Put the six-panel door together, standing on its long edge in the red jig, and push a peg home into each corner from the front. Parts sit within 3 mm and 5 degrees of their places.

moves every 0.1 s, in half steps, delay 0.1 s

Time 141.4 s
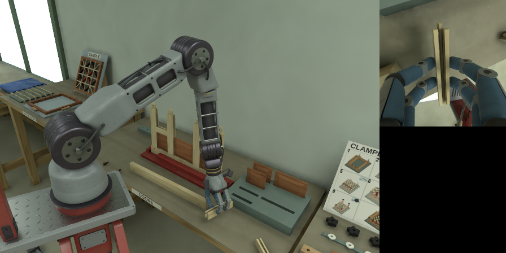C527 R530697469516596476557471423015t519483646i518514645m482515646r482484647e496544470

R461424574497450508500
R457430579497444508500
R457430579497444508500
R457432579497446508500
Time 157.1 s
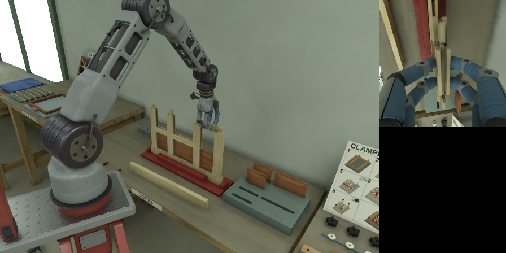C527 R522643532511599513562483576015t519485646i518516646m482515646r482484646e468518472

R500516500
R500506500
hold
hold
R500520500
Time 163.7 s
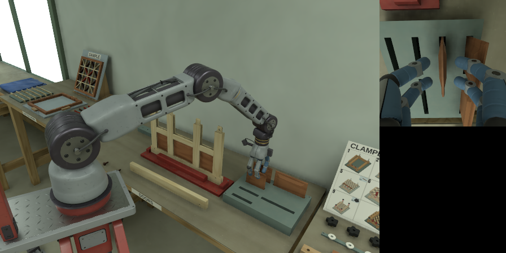C527 R577691509500600500564500577035t519475646i518526646m482525646r482476647e510574471

R500526500t500504500i500496500m500496500r500505500
R500516500t500504500i500496500m500496500r500505500
R500506500t500504500i500496500m500496500r500505500
Rt500504500i500496500m500496500r500505500
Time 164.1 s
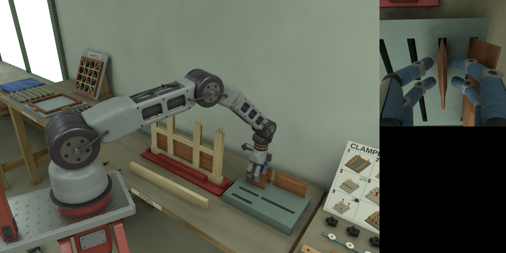C527 R577695509500600500564500577025t519480646i518521646m482521646r482482647e510577471

Rt500504500i500496500m500496500r500505500
Rt500504500i500496500m500496500r500505500
Rt500504500i500496500m500496500r500505500
Rt500504500i500496500m500496500r500505500
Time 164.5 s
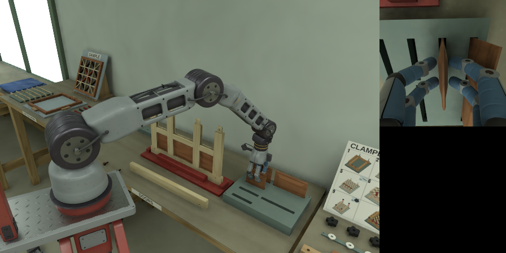C527 R577694509500600500564500577017t519484646i518517646m482517646r482486647e510577471

Rt500504501i500496501m500496501r500501500
Rt500504500i500499500m500501500r500500499
R500496500t500501500i500498500m500498500r500503499
R500466500t500504497i500492496m500492496r500511496
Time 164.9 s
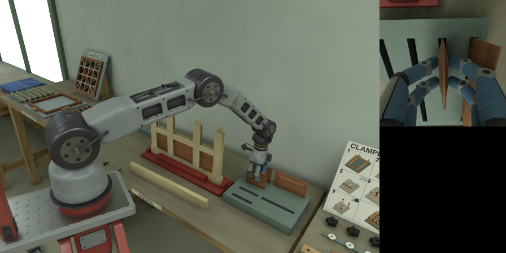C527 R577694509500600500564500577012t519488647i518516647m482516647r482487647e510576471

R500430500t500509496i500486494m500485494r500516494
R500402500t500511495i500483492m500482492r500518492
R500394500i500484494m500483493
R500388502
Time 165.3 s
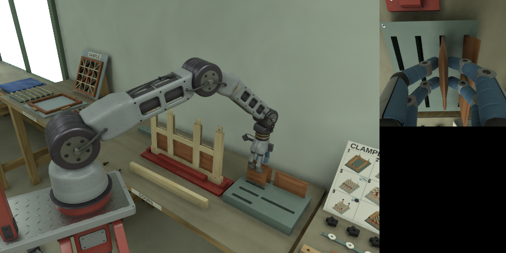C527 R577676509500600500564499577009t519489646i518514646m482514646r482489646e507563469

R498388502
R494388506
R487390507
R477394514500502500500
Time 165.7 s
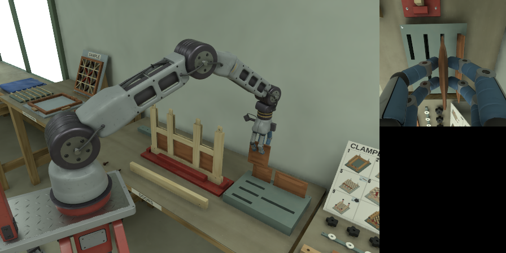C527 R575653510500600500564499577009t519489646i518514646m482514646r482489646e502549467

R467396520
R454402529
R443412536
R431424543500502502500
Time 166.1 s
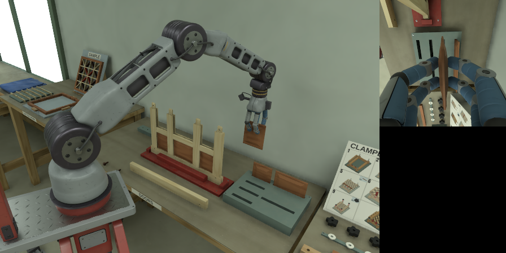C527 R566632516501600501564499577009t519489646i518514646m482514646r482489646e492535467

R423436547
R416448550
R412460554
R408470558
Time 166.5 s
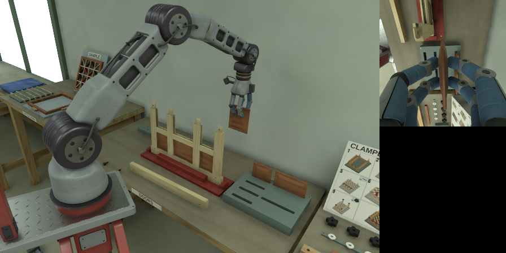C527 R549620527500600500565499576009t519489646i518514646m482514646r482489646e481525469

R406478560
R406482560
R406484558
R404484558i500485493r500516493
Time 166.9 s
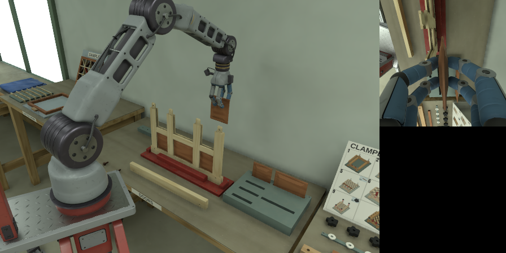C527 R529616539500600500565500576009t519489646i518514646m482514646r482489646e469520474

R404482558
R404482560
R406484560
R404484560500498500500
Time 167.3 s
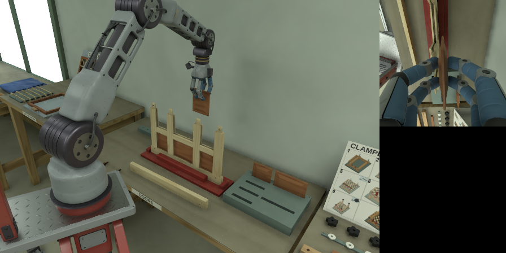C527 R511613550500600500565500576009t519489646i518513646m482514646r482489646e462518477

R406484558
R404482558
R406484560
R404484560502498502500
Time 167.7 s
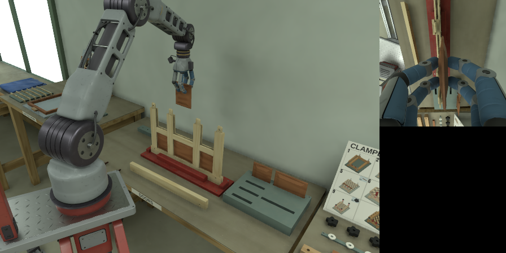C527 R491610563501600500564500577009t519489646i518513646m482514646r482489646e452517482

R406486558
R408492556
R418506553
R448528533
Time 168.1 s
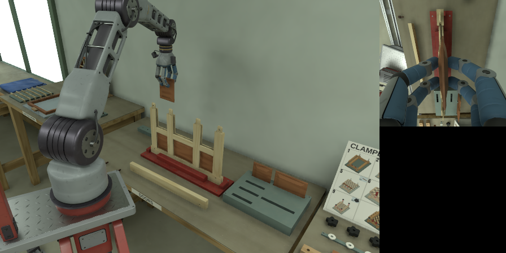C527 R469608577500600501564499577009t519489646i518513646m482514646r482489646e442520489

R481544513
R498534500
R500514498
hold
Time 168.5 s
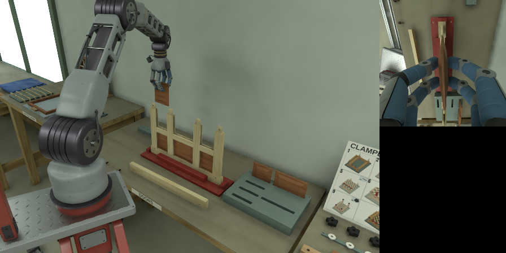C527 R467614578500600501564500577009t519489646i518513646m482514646r482489646e441522491

hold
R498520500498502498500
R498540500496504498500
R498546500
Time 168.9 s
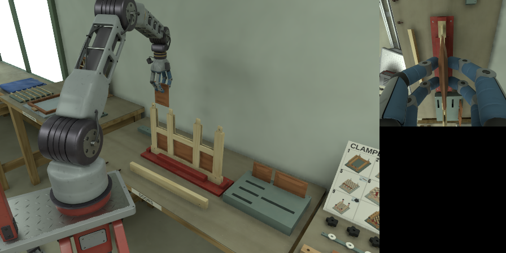C527 R466619578501600500565500576009t519489646i518513646m482514646r482489646e441524493

R500538498
R500534500
R500532500
R500518500
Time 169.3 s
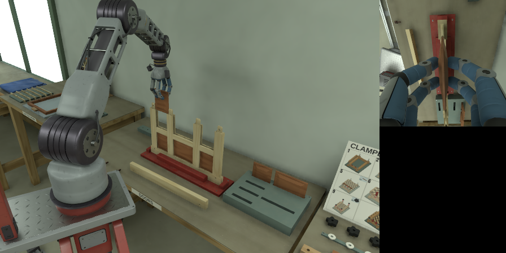C527 R466625578501600499565500576009t519489646i518513646m482514646r482489646e442526495

R500506500
hold
R500500500
R500504500
R500526500
R500552500
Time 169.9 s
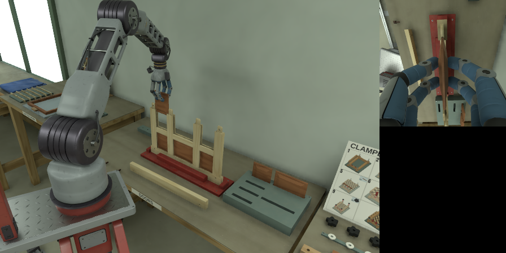C527 R466628578501600499565500576009t519489646i518513646m482514646r482489646e442527496

R500572500
R500574500
R500566500
R500552500r500515494
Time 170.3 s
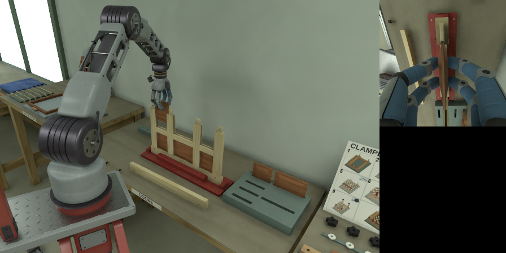C527 R466642578500600499565500576009t519489646i518513646m482514646r482489646e443533501

R500542500
R500532500
R500518500
hold
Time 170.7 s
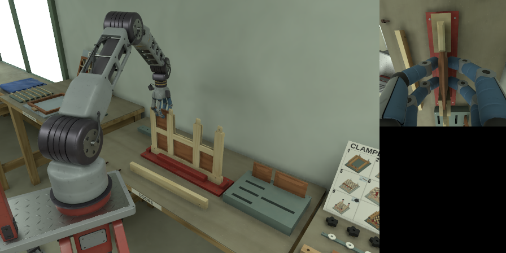C527 R466650578501600499565500576009t519489646i518513646m482514646r482489647e444536503

hold
Rt500508497i500489496m500487495r500512496
Rt500503499i500496499m500496499r500504499
Rt500499500i500501500m500501500r500499500
hold
Rt500499500
Ri500501500m500501500r500499500
Rt500497500i500503500m500503500r500497500
Rt500492500i500507500m500507500r500491500
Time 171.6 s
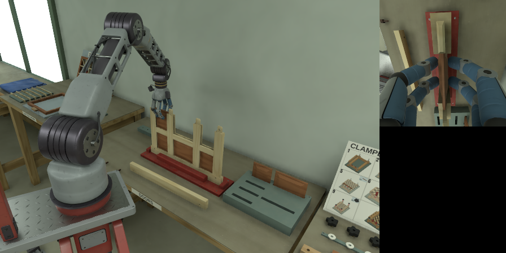C527 R466651578501600499565500576013t519486647i518516646m482516647r482487647e444536503

Rt500489500i500510500m500510500r500489500
Rt500489500i500512500m500511500r500488499
Rt500490500i500511500m500510500r500489499
Ri500506500m500506500r500493500
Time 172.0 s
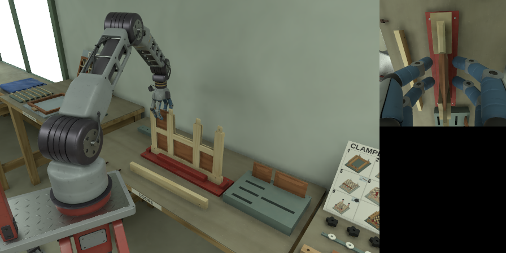C527 R466651578501600499565500576036t519474647i518527646m482527647r482475647e444536503

hold
hold
R500496500
R500474500
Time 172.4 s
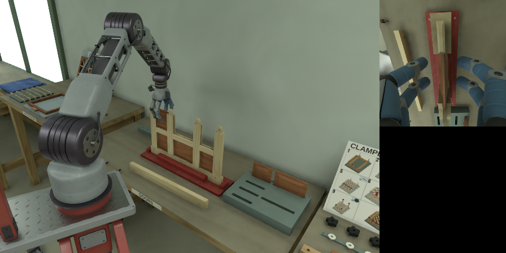C527 R466651578501600499565500576045t519469647i518531646m482531647r482470647e444536503

R502448498
R506420496
R515406493
R542414479502500500500
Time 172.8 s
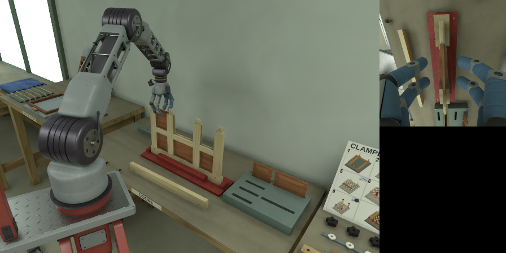C527 R467638578501600499565500576045t519469647i518531646m482531647r482470647e443529497

R569438463504500500500
R588468450506502502500
R596490448506502502500
R600500447506504500500
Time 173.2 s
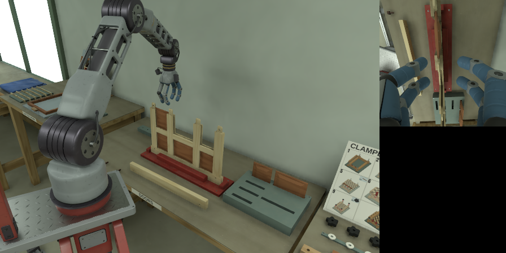C527 R482627569500600503566498575045t519469647i518531646m482531647r482470647e451522488

R600500447506504498500
R600500447506502498500
R600502447504502498500
R600502447506502498500
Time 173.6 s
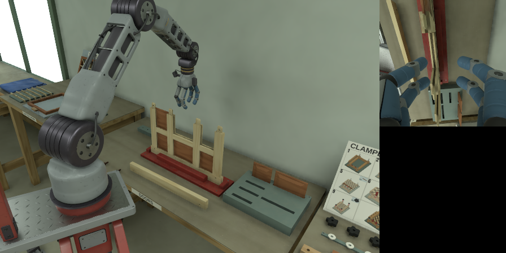C527 R503627558500600507567494574045t519469647i518531646m482531647r482470647e460521481

R600504447506504496500
R598506447504504496500
R598508447504502496500
R598512447506502496500
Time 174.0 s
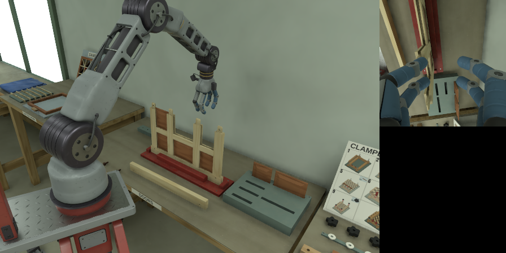C527 R524628547502599511569490572045t519469647i518531646m482531647r482470647e470522475

R598514447506502494500
R598516447504502494500
R598518447504500494500
R598520449504500494500
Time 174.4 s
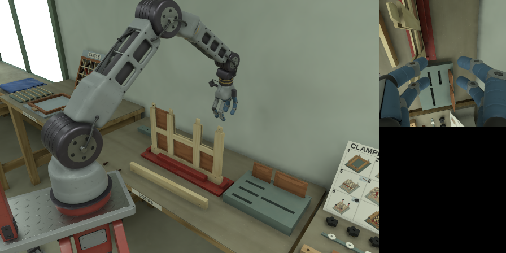C527 R545631535505599515569485571045t519469647i518531646m482531647r482470647e480525470

R596524448504500494500
R596526448504500494500
R596528448503500492500
R596530448503500492500
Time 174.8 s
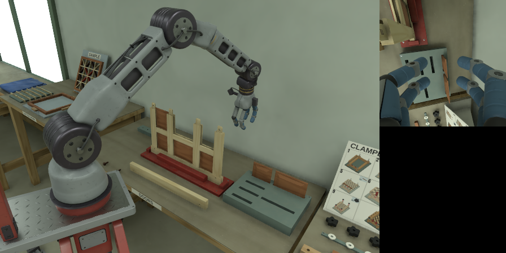C527 R563635526508598518568481570045t519469647i518531646m482531647r482470647e489531466

R594530448503498492500
R594532448503498492500
R594532450503498492500
R596534448505496492500
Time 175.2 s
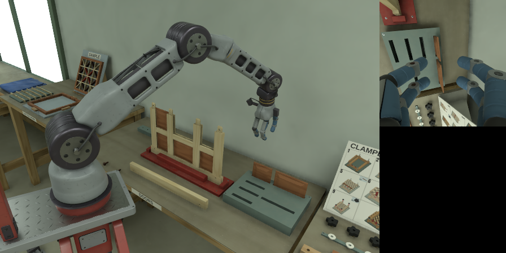C527 R586643513514597520566476571045t519469647i518531646m482531647r482470647e502544460

R594534448505496492500
R587542452503496492500
R579552459503496492500
R560570470502496494500
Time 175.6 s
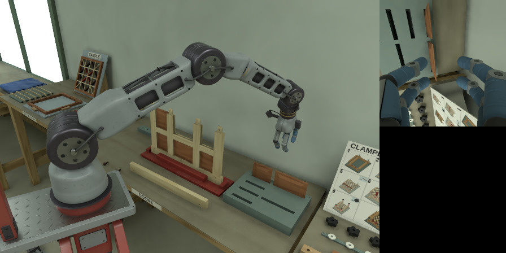C527 R605651503518596523563471572045t519469647i518531646m482531647r482470647e513560455

R540584479500496496500
R519590491500498496500
R506588496
R500578498
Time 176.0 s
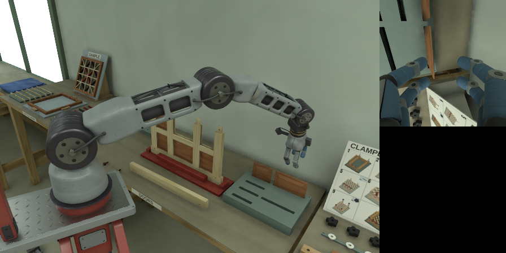C527 R612668499520595524560469573045t519469647i518531646m482531647r482470647e518575454

R500564500
R500536500
hold
R500500500
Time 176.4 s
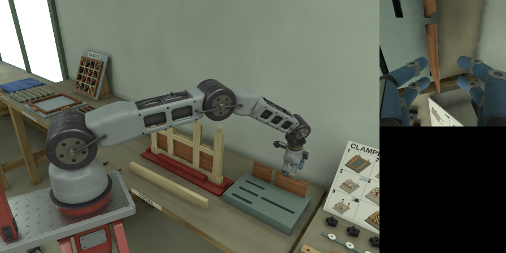C527 R612679499520595524560469573045t519469647i518531646m482531647r482470647e519581454

hold
R500504500t500502500i500499500m500498500r500502500
R500520500t500505500i500495500m500495500r500505500
R500538500r500505500
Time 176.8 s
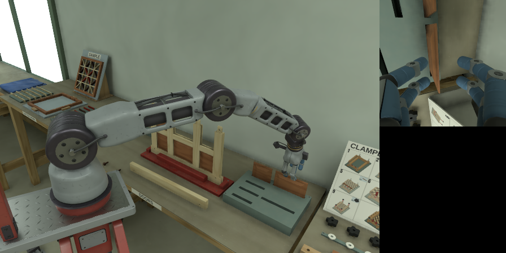C527 R612681499520595524560469573042t519471647i518529646m482529647r482472647e519582455

R500550500t500505500i500496500m500495500r500505500
R500550500t500505500i500496500m500495500r500505500
R500546500t500505500i500496500m500495500r500505500
R500538500t500505500i500496500m500495500r500505500
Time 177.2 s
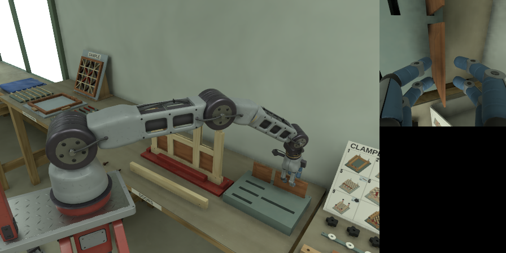C527 R612691499520595524561469573030t519478647i518524646m482523647r482478647e520591455

R500524500t500505500i500496500m500495500r500505500
R500516500t500505500i500496500m500495500r500505500
R502506500t500505500i500496500m500495500r500505500
Rt500505500i500496500m500495500r500505500
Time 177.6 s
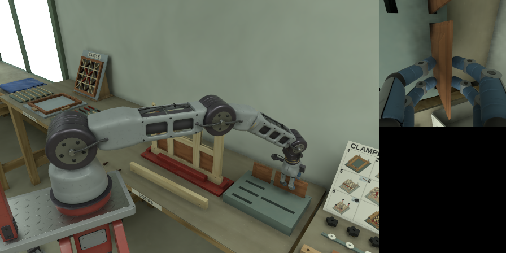C527 R612695499520595524560469573019t519484647i518519646m482517647r482483647e520594455

Rt500505500i500496500m500495500r500505500
Rt499500500i500496500m500495500r500506500
Rt500499500i500496501m500500499r500501500
Ri500495500m500500499r500500499
Rt500505499i500497499m500494498r500507498
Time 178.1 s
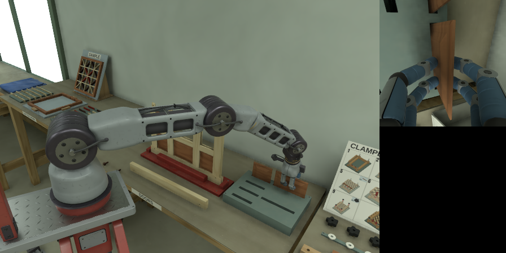C527 R612695499520595524560469573013t519485647i518515647m482515647r482485647e520594455

Rt500509497i500491496m500487496r500514495
R500494500t500513495i500485493m500482493r500520492
R500464500i500484492m500481492
R500428500500500500500
R502400500t500511495
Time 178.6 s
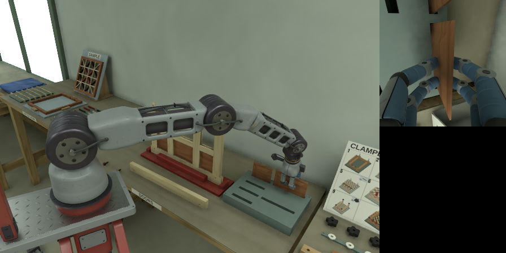C527 R612690499520595524560469573010t518488647i518514646m482513646r482487647e519588455

R500392502i500486494m500483493
R494386504i500487495r500519491
R485388507498500502500
R473392512498502502500
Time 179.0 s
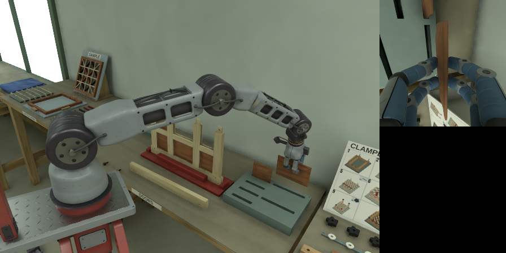C527 R611667499520595524561469573009t518487647i518513645m482512646r482487647e516569454

R459400519498504504500
R442408528498504504500
R429422535498504504500
R417436540498504504500
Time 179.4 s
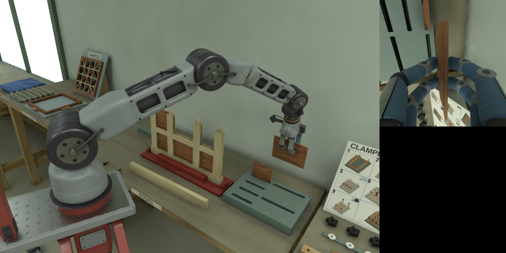C527 R602647504519596522563471572009t518488647i518513645m482512646r482487647e507550457

R411448542498504506500
R405458546498504506500
R403462546498502504500
R401464547498502504500t500512495i500488496
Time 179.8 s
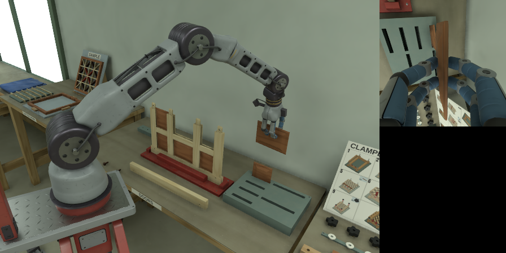C527 R582637513517597520566474571009t518488647i518513645m482512646r482487647e495534461

R401464545498502506500
R403466546
R403466546496500504500
R403464548496498504500
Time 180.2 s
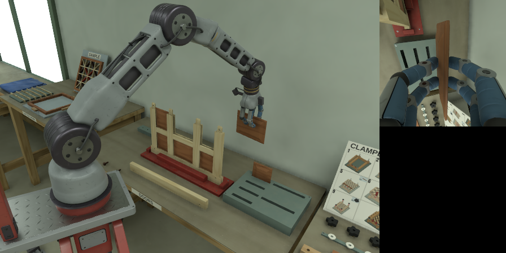C527 R561629523515597518567477570009t518488646i518513646m482512646r482487647e482523464

R403464548498498504500
R403464546498498504500
R403466546
R403466546498498502500
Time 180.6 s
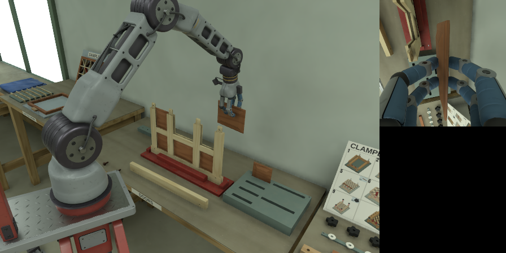C527 R543623532513598517567479572009t518488646i518513646m482512646r482487647e473517466

R401464545496496502500
R401464547496496504500
R403466548
R403464546498496502500
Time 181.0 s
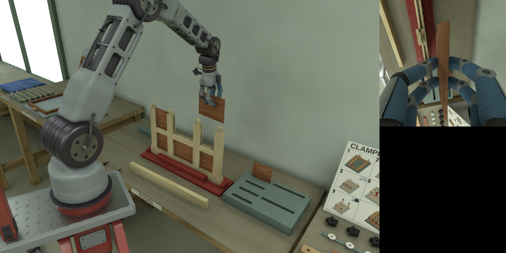C527 R520615543511598514565482573009t519488646i518513646m482512646r482487647e458510468

R403466546
R405474546498496500500
R413488542498496500500
R444516526
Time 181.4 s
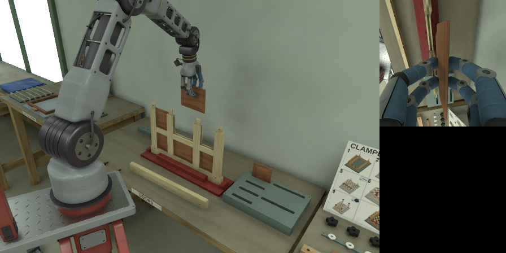C527 R499609553511599513563483575009t519488646i518513646m482512646r482487647e449508470

R479540509
R498536502
hold
R500500500
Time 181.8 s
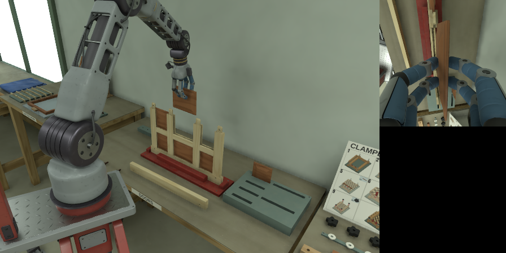C527 R494614555510599513563484576009t519488646i518513646m482512646r482487647e448509473

hold
R500504500498498500500
R500520500496498502500
R500538500494498502500
R502544500496498502500
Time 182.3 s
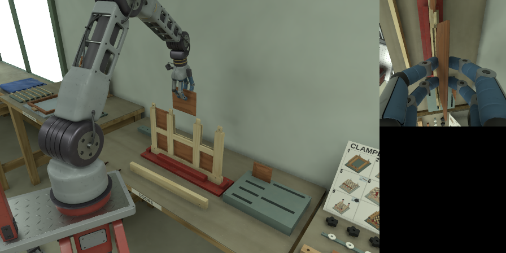C527 R494616555510599511562485577009t519488646i518513646m482512646r482487647e449510474

R500540500
R500536500
R500532498
R500520500
